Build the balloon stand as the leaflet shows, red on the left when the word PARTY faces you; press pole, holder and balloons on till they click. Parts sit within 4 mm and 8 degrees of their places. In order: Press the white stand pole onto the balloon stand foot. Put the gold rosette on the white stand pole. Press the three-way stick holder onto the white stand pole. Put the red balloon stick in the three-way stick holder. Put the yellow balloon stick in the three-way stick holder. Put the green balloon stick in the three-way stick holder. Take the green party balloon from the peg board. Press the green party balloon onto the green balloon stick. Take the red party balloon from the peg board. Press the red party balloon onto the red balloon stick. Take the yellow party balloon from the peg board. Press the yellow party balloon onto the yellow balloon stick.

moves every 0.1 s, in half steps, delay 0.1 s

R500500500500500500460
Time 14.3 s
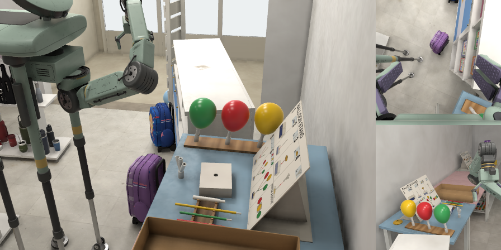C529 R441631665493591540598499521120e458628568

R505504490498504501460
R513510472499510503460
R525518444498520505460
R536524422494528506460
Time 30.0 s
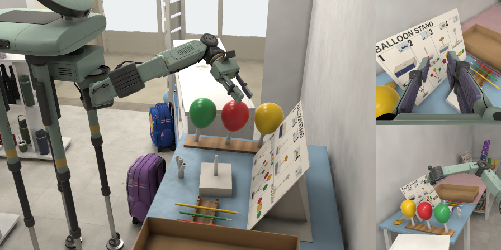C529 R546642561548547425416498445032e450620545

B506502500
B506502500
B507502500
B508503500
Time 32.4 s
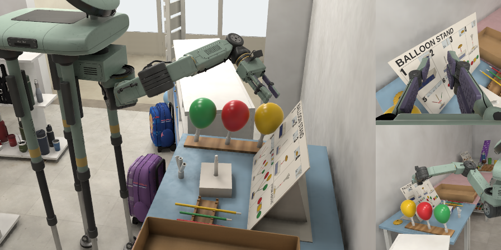C529 R569642561548547426416498445032e474620546

B505502500
B504501500
B503501500
B503501500
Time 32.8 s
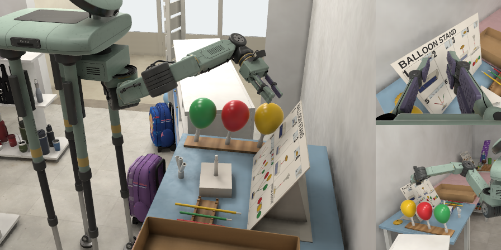C529 R571642562548547426416498445032e476620546

hold
hold
hold
hold
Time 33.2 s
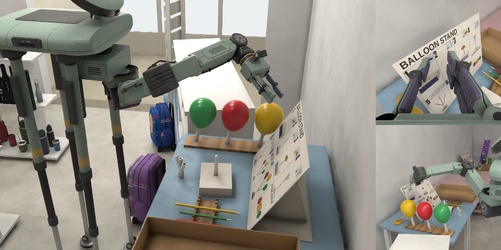C529 R572642562548547426416498445032e477620546

hold
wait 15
R507506514503502501540
R515516531504502505540
R529530551510502509540
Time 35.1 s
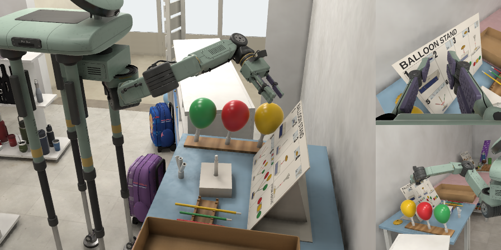C529 R573642563547548426416498446036e480621548

R540538566515504512540
R553542573522504515539
R564540573527502518500
R571536564534498520500
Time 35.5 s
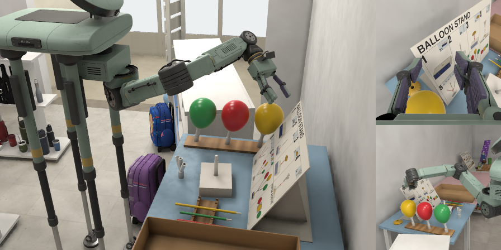C529 R580649575541558430415496447064e491624555

R577534558539496520500
R584534551546496522500
R585540544548496523500
R571560528548496523500
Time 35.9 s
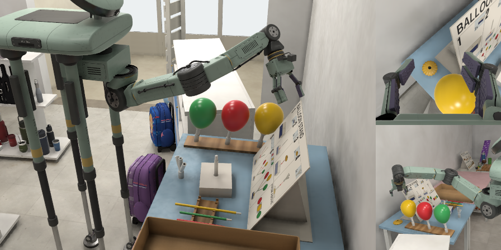C529 R596656587530581449416497446086e505630569

R554578509544496523500
R532592489534498520500
R512592479524500515500
R499582473516502509500
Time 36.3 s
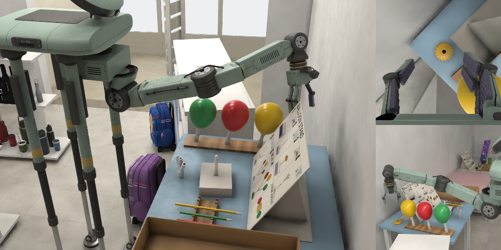C529 R607674590513597479417499444086e515642581

R493566473511502507500
R490552478508500504500
R492536484505500502500
R495518491
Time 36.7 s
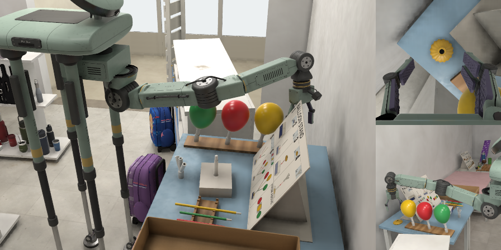C529 R606686586509599486417500445086e515647577

hold
hold
hold
R499490503500498500500
